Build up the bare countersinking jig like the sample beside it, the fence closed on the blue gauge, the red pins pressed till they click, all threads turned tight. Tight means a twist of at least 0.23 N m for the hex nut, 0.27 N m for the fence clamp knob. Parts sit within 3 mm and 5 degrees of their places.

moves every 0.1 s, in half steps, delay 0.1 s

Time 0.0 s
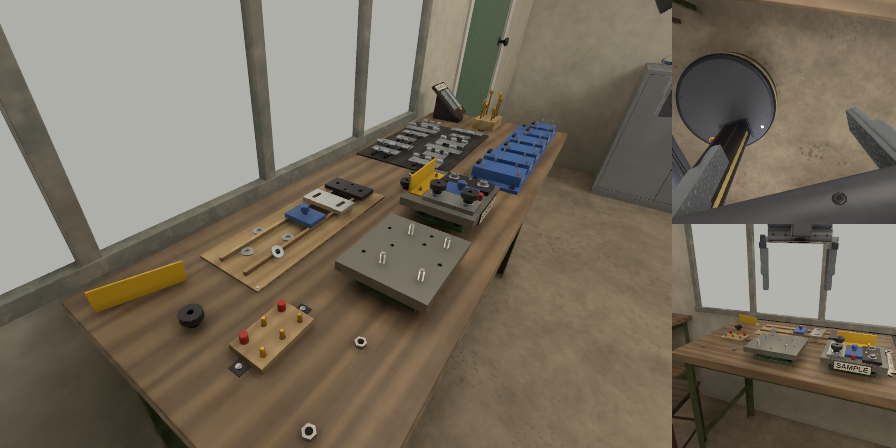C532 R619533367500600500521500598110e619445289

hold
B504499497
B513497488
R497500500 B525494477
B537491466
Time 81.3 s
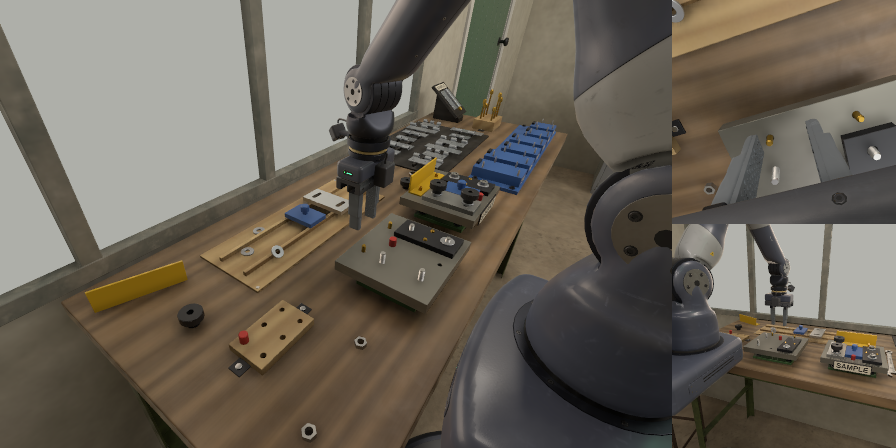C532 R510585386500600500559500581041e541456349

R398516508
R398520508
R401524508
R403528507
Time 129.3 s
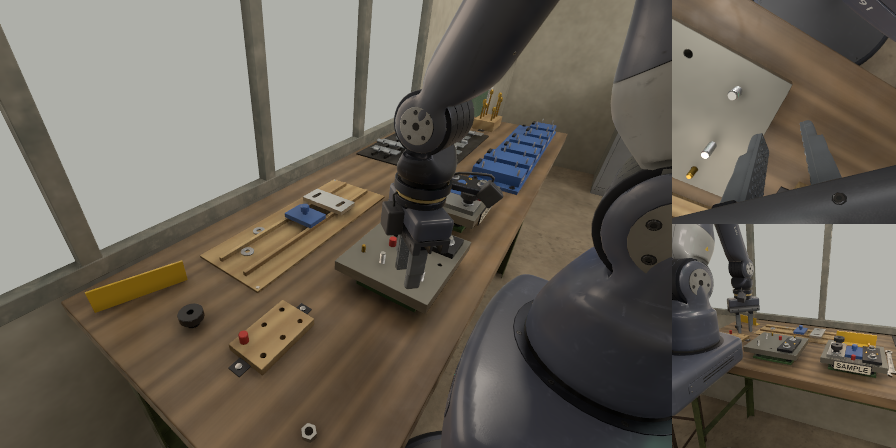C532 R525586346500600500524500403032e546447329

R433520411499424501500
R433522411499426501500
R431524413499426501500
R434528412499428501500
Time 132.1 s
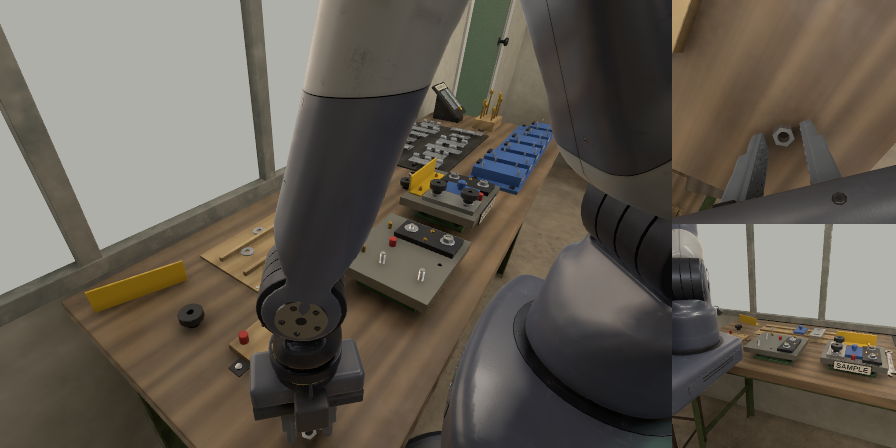C532 R494609304500600500598500521032e507467305

R501508501
hold
R503502500
R503502500500500500468
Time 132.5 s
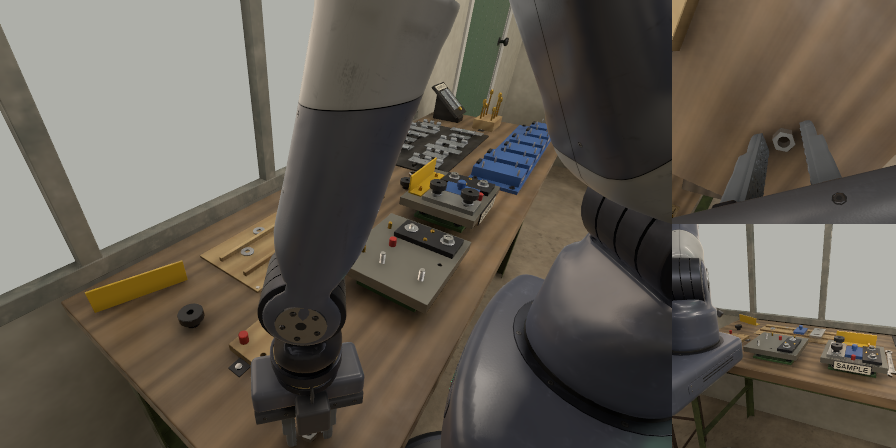C532 R493610304500600499597500522032e506468306

hold
hold
hold
hold
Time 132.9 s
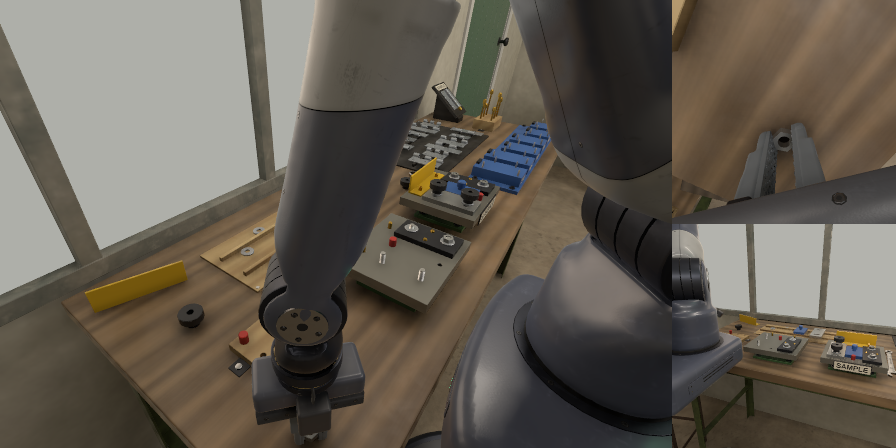C532 R494610304500600499597500523016e506468305

R500502500
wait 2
R502482504500498500500
R506460511500490500500
R522446540500462500500
R537446571499432501500
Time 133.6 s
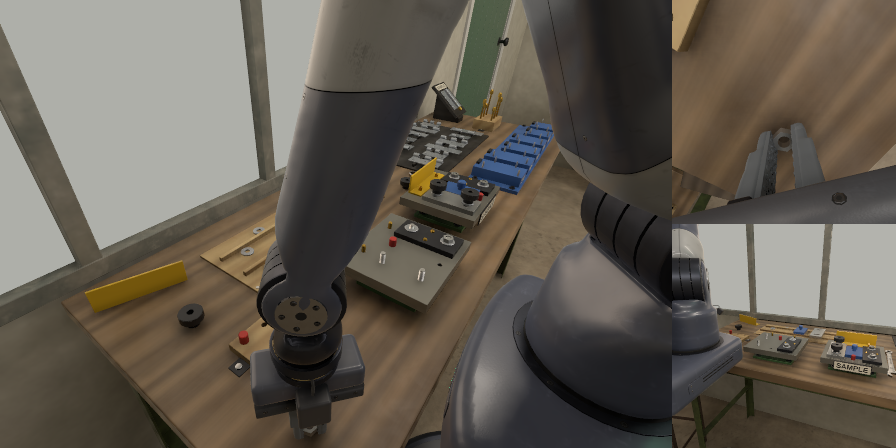C532 R494606305500600499597500526016e509465306

R545452589500416500500
R548458595503408500500
R549466596503408500500
R549470596501408501500
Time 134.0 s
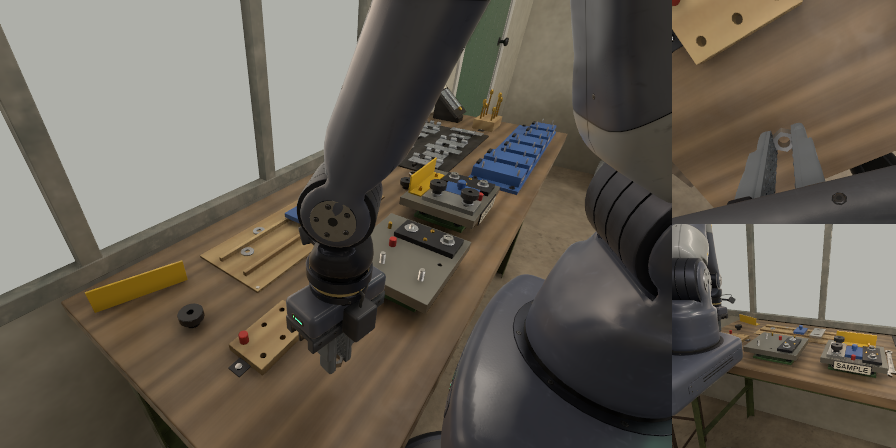C532 R502596322500600499567501575016e523456319

R549472594501408499500
R549474596501406499500
R549476596503408500500
R549478596503408500500
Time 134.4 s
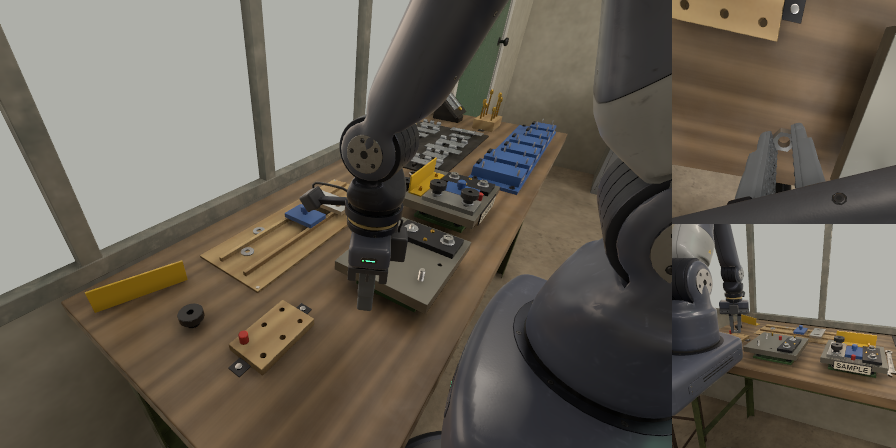C532 R513590343500600499504501600016e535451330

R550480598503406500500
R548482598501406499500
R549484599501406499500
R551486601503404500500
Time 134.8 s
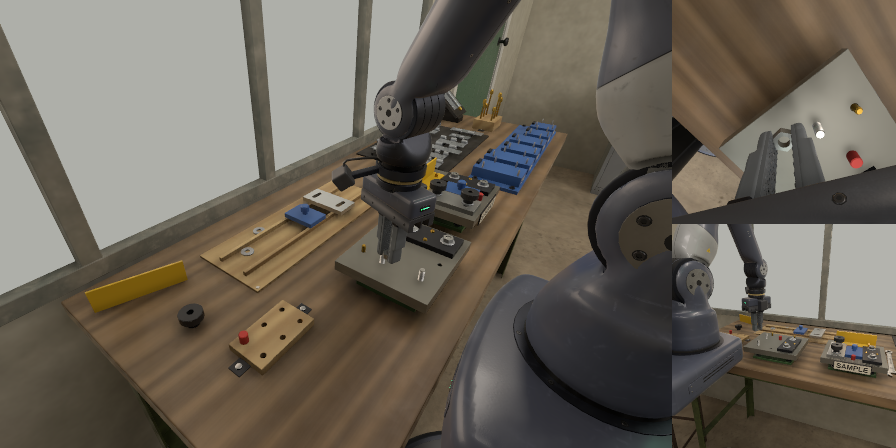C532 R523585363500600499439501579016e546450338

R551492601503402500500
R551498601501402499500
R542508584501418499500
R531518560501442499500
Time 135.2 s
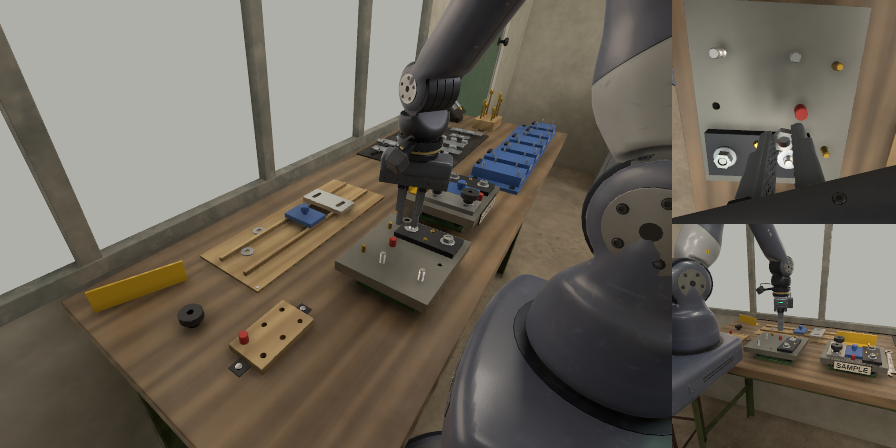C532 R534583385500600499402500519016e552452347

R518520534501466499500
R506514514
R500508503
R499502499
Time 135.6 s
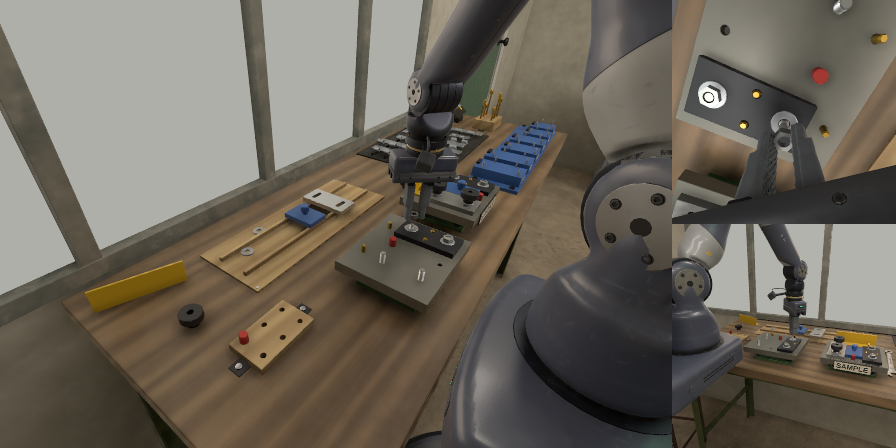C532 R538587394500600499400500490016e553456354

hold
hold
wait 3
R500500497
hold
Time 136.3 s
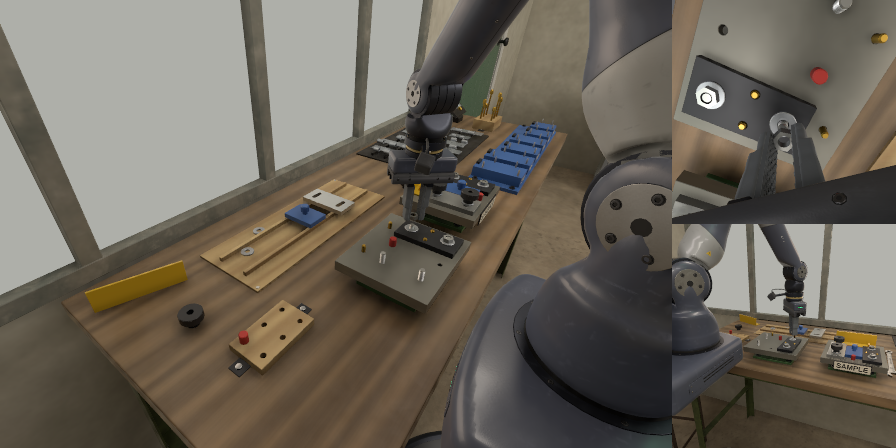C532 R538587394501600500400500491016e553456354

hold
hold
R501504499
R503510500
R503516500
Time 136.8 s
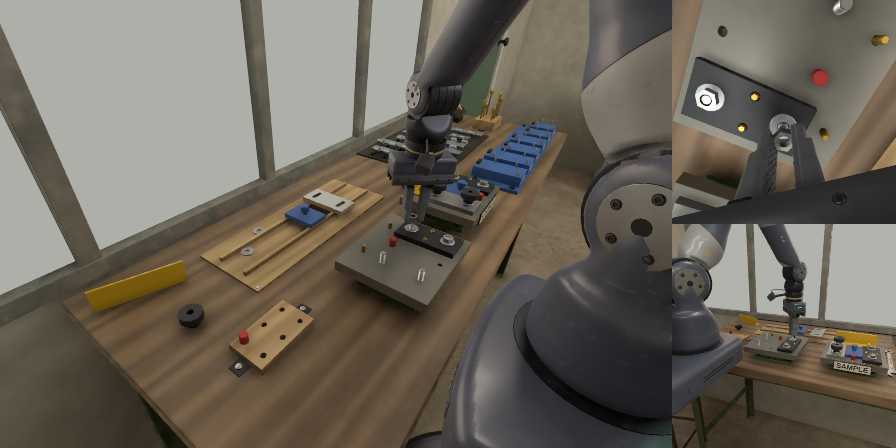C532 R538588393501600500400500491016e553456355

R501516499
R500514497
R501510499
R500506500
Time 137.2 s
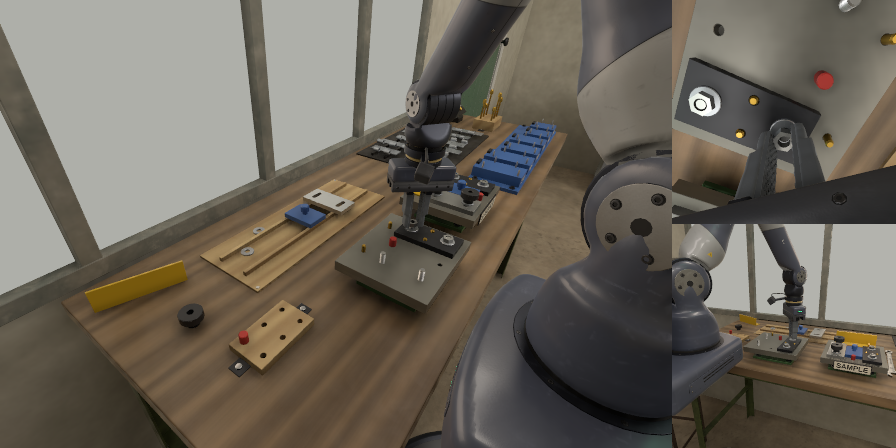C532 R538591393500600500400500491016e552458357

hold
hold
R500506500501550501500
R500506500501598501500
R501506499500618500500
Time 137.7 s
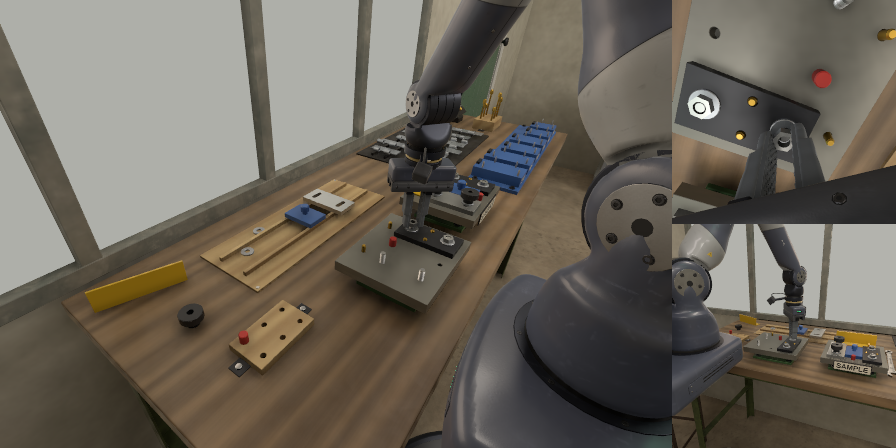C532 R538591393500600500400500504016e552458357

R501506499500620500500
R501506499500620500500
R501506499500620500500
R501506499500620500500
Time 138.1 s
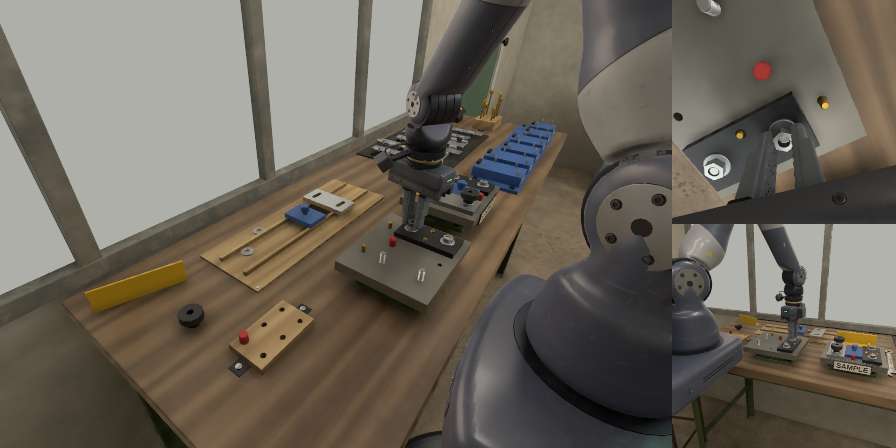C532 R538591393500600500440500580016e552458357

R501506499500620500500
R501506499500620500500
R501506499500620500500
R501506499500620500500
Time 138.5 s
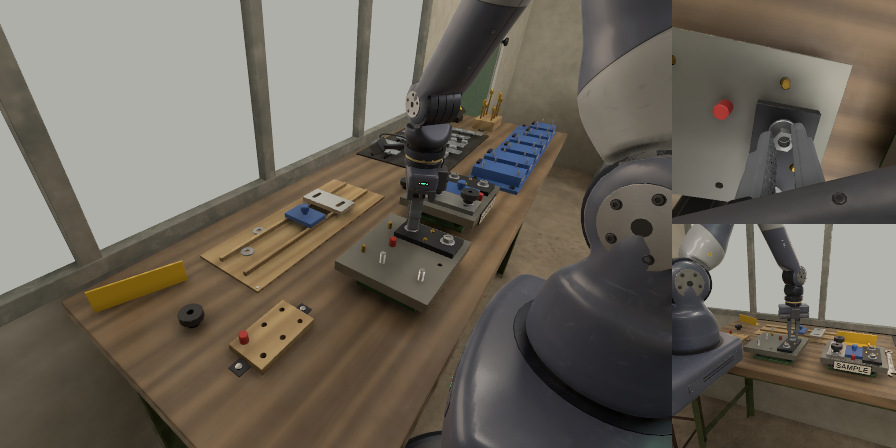C532 R538591393500600500524500597016e552458357

R501506499500620500500
R501506499500620500500
R501506499500622500500
R501506499500620500500
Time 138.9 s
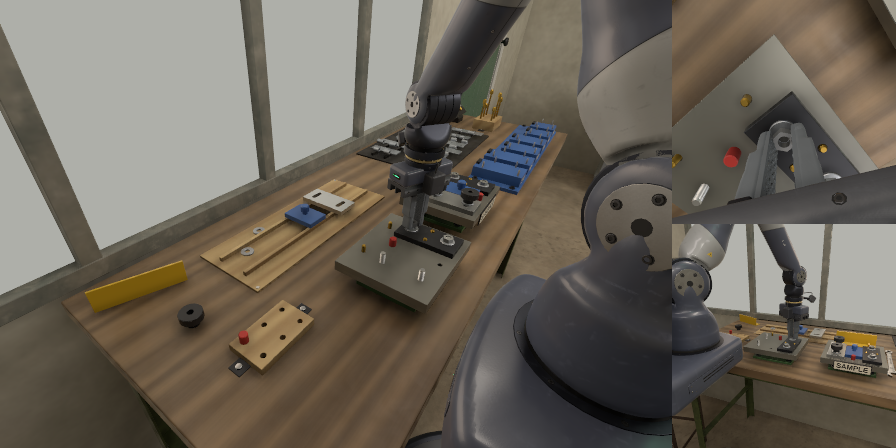C532 R538591393501600500591500542016e552458357

R501506499500620500500
R501506499500620500500
R501506499500620500500
R501506499500620500500
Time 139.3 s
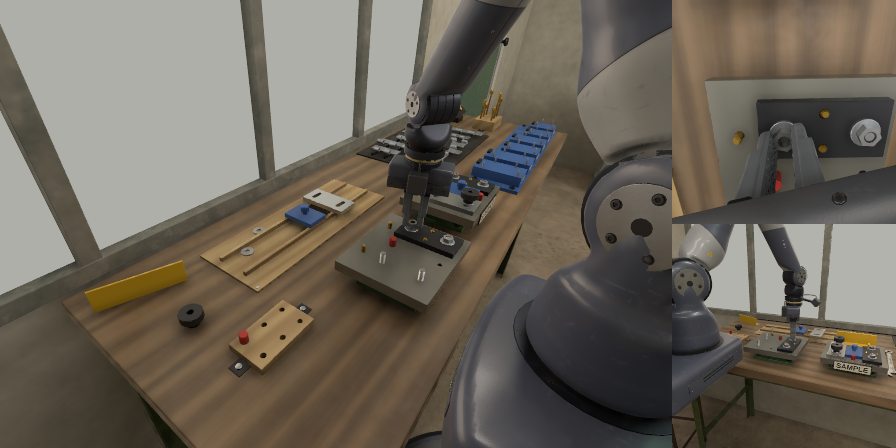C532 R538591393500600500590499456016e552458358

R501506499500618500500
R501506499500620500500
R501506499500620500500
R501506499500622500500
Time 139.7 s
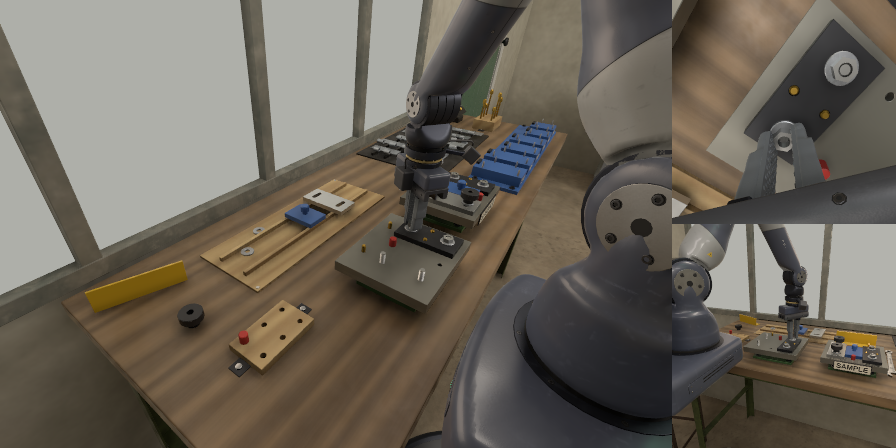C532 R538591393500600499522499403016e552458358

R501506499500620500500
R501506499500618500500
R500506500500612500500
R500506500500572500500
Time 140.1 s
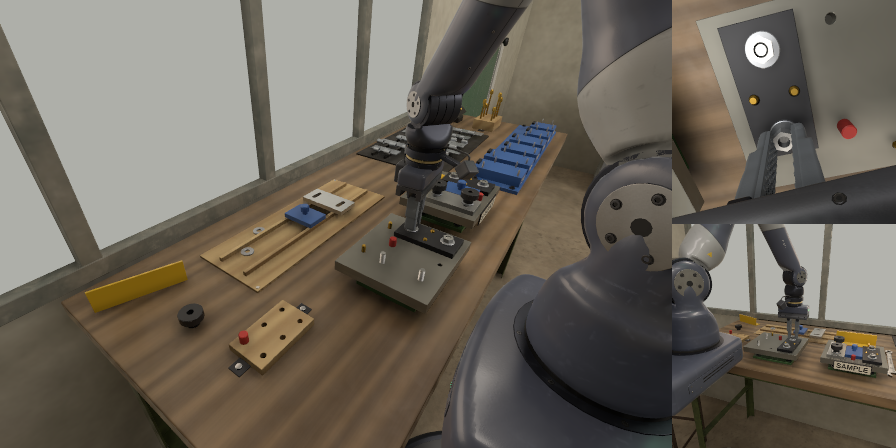C532 R538591393500600500438499422016e552458358

hold
hold
hold
R501502499
R501500499500500500510
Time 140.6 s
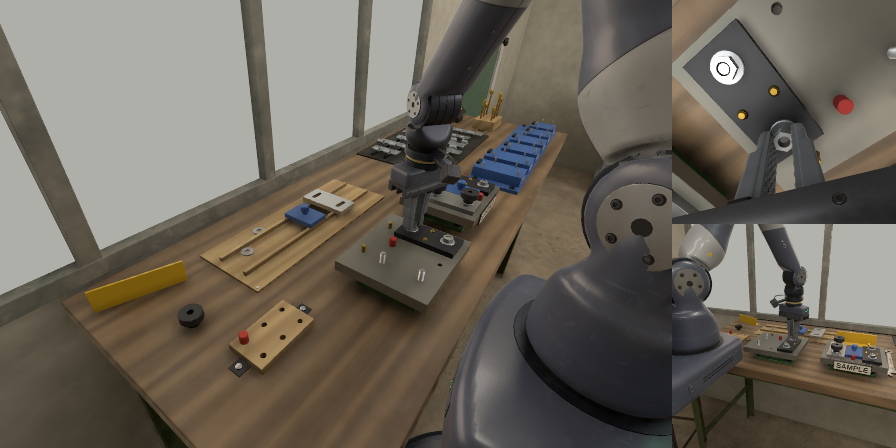C532 R538591393500600500417500445016e552458358

R501500499500500500508
hold
hold
R500498500500492500500
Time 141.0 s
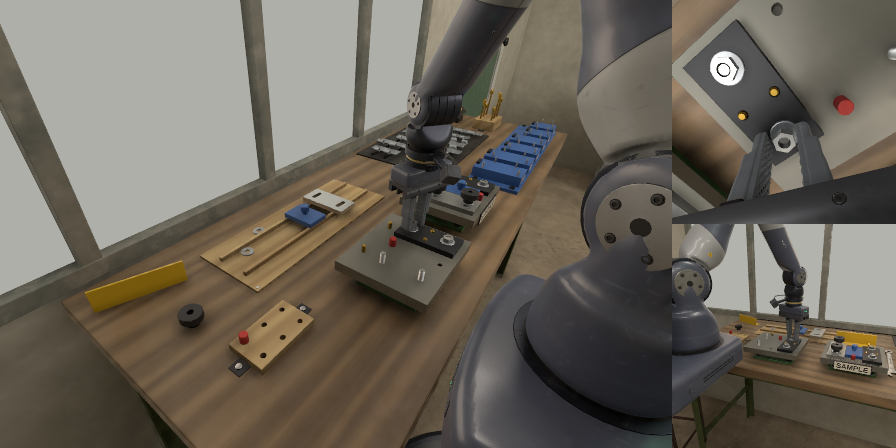C532 R538591393500600500417500445024e552458358

R500498500500452500500
R500498500500410500500
R501500499500390500500
R501500499500384500500
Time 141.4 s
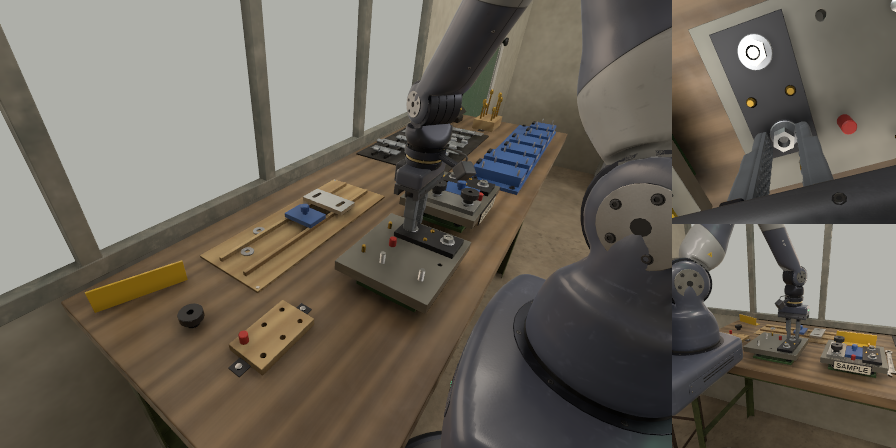C532 R538591393500600499449500414024e552458357

R500500497500382500500
R499498499500384500500
R500498500500382500500
R501498501500384500500
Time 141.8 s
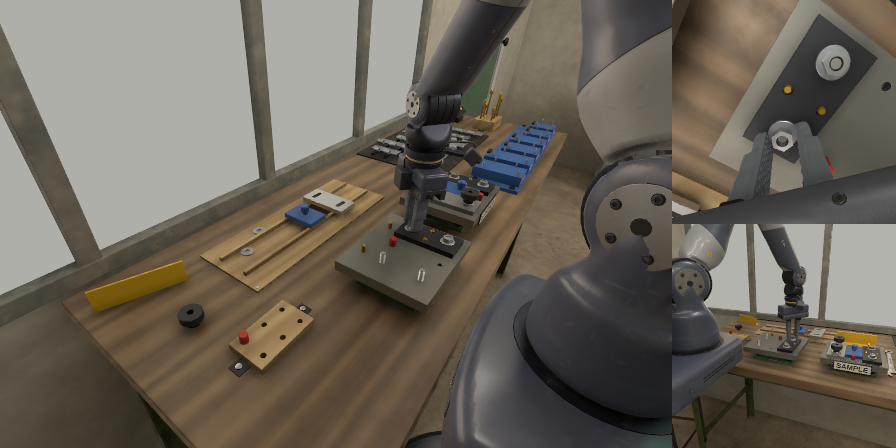C532 R538591393500600499534499406024e552458357

R501500499500386500500
R501500499500384500500
R500500500499384499500
R500498500499384499500
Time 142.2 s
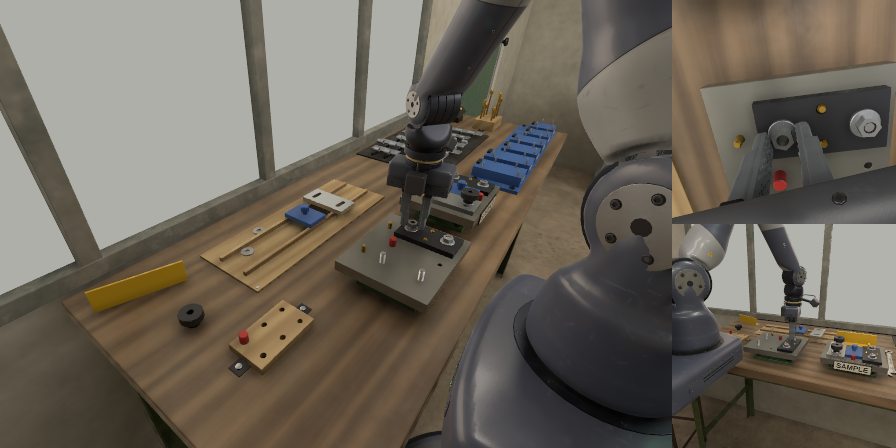C532 R538591393501600500594499466024e552458357

R501498499499384501500
R501498499499384501500
R500500500500384500500
R500500500500384500500
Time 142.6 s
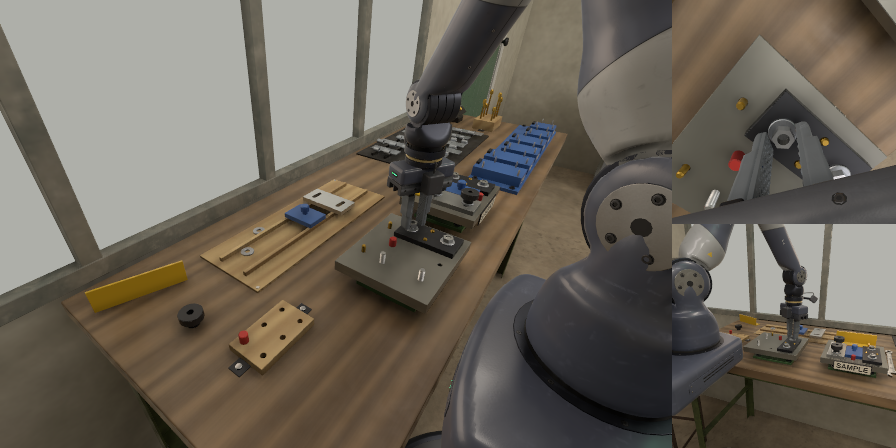C532 R538591393501600499587500550024e552458357

R501500499500384500500
R501498499500384500500
R500498500500384500500
R500500500500382500500
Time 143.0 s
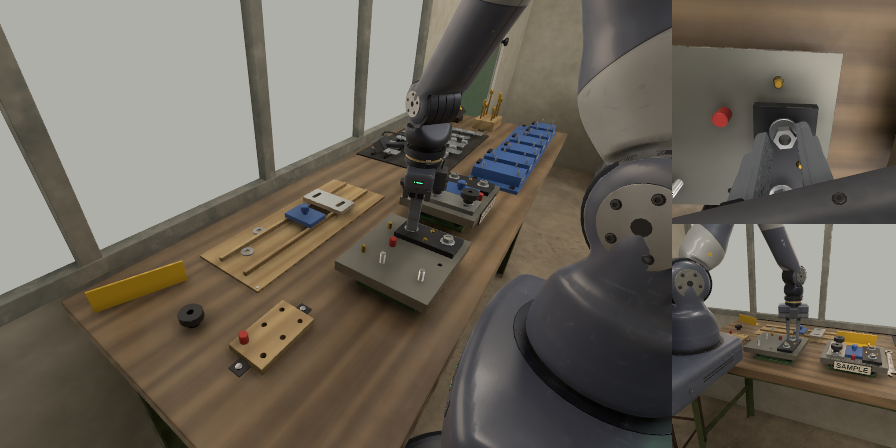C532 R538591393501600500518500598024e552458357

R500500500500382500500
R501498499500384500500
R501498499500386500500
R500500500500392500500
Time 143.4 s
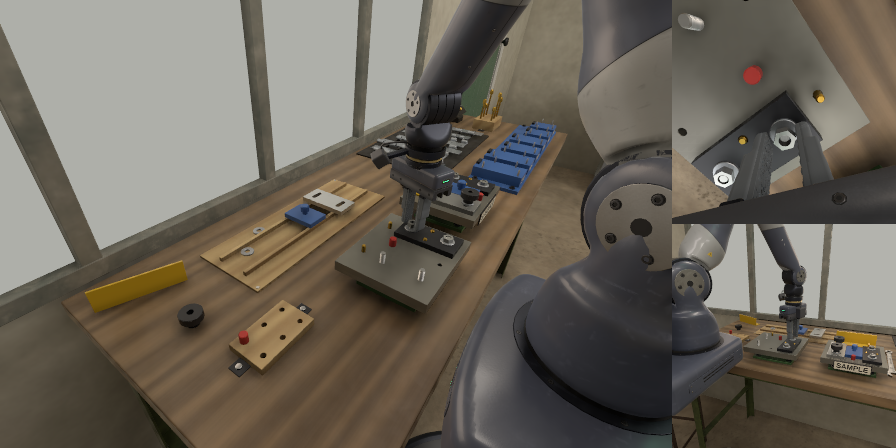C532 R538591393500600500436500577024e552458357

R500500500500432500500
R500498500500476500476
R501498499
hold
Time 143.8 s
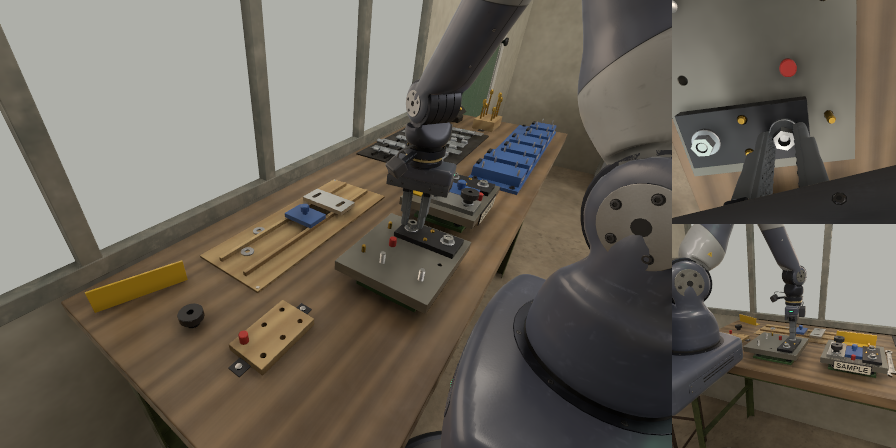C532 R538591393500600500410500544017e552458357

hold
R501500499500508500500
R501500499500548500500
R501500499500592500500
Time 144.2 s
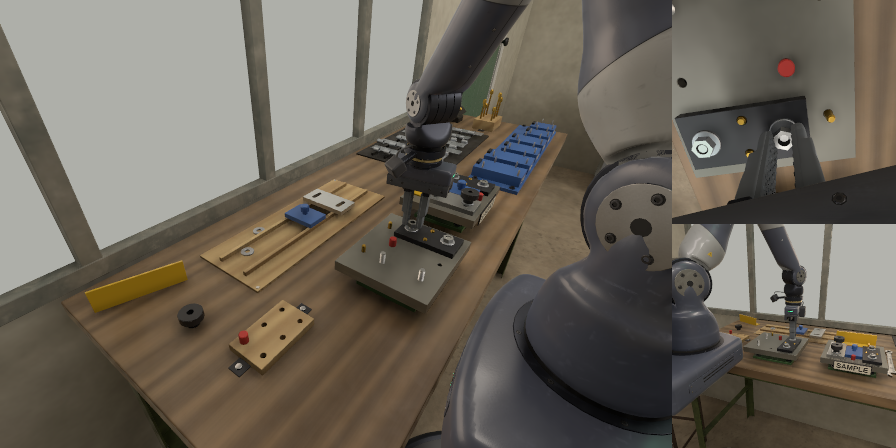C532 R538591393500600500414500551016e552457357

R501500499500612500500
R501500499500616500500
R501500499500616500500
R501500499500614500500
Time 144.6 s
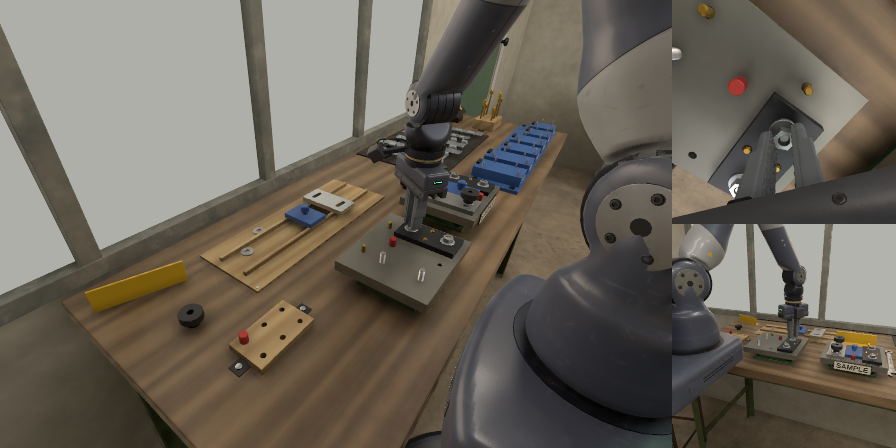C532 R538591393501600500479500598016e552458357

R501500499500616500500
R501500499500618500500
R503500497500618500500
R503500497500616500500
